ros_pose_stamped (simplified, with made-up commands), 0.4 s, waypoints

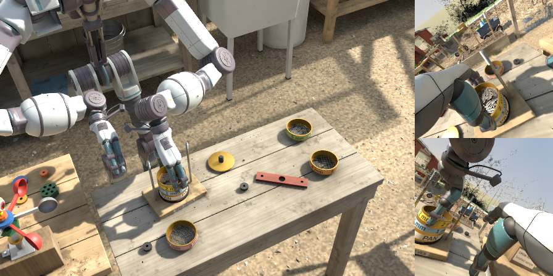R 506 -193 933, 59 -13 -79, 77 -18 61, 119, tips 22 -14 152, 33 126 155, 9 131 154. L 619 -50 891, 1 1 -100, -100 0 -1, 99, tips 22 1 153, 34 -118 155, 8 -119 154. Base. Camera 1568 -449 2088, -61 36 -71, 55 83 -5
right_pose: {position: {x: 0.5058, y: -0.1928, z: 0.9330}, orientation: {x: 0.741, y: 0.589, z: 0.201, w: 0.250}}
right_gripper: {position: 0.1190}
right_thumb: {thumb_x: 0.0215, thumb_y: -0.0140, thumb_z: 0.1518}
right_index: {index_x: 0.0333, index_y: 0.1256, index_z: 0.1550}
right_middle: {middle_x: 0.0092, middle_y: 0.1306, middle_z: 0.1543}
left_pose: {position: {x: 0.6194, y: -0.0501, z: 0.8908}, orientation: {x: -0.708, y: 0.706, z: -0.001, w: 0.004}}
left_gripper: {position: 0.0989}
left_thumb: {thumb_x: 0.0220, thumb_y: 0.0008, thumb_z: 0.1535}
left_index: {index_x: 0.0336, index_y: -0.1182, index_z: 0.1554}
left_middle: {middle_x: 0.0084, middle_y: -0.1188, middle_z: 0.1542}
base: {forward: 0.0000, left: 0.0000, turn_left: 0.000}

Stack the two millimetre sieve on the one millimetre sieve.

right_pose: {position: {x: 0.5068, y: -0.1931, z: 0.9334}, orientation: {x: 0.741, y: 0.590, z: 0.200, w: 0.251}}
right_thumb: {thumb_x: 0.0215, thumb_y: -0.0120, thumb_z: 0.1528}
right_index: {index_x: 0.0333, index_y: 0.1276, index_z: 0.1540}
right_middle: {middle_x: 0.0092, middle_y: 0.1286, middle_z: 0.1543}
left_pose: {position: {x: 0.6192, y: -0.0501, z: 0.9062}, orientation: {x: -0.708, y: 0.706, z: 0.000, w: 0.004}}
left_gripper: {position: 0.1090}
left_thumb: {thumb_x: 0.0220, thumb_y: 0.0064, thumb_z: 0.1531}
left_index: {index_x: 0.0336, index_y: -0.1235, index_z: 0.1554}
left_middle: {middle_x: 0.0084, middle_y: -0.1239, middle_z: 0.1542}
base: {forward: -0.0001, left: -0.0001, turn_left: 0.000}
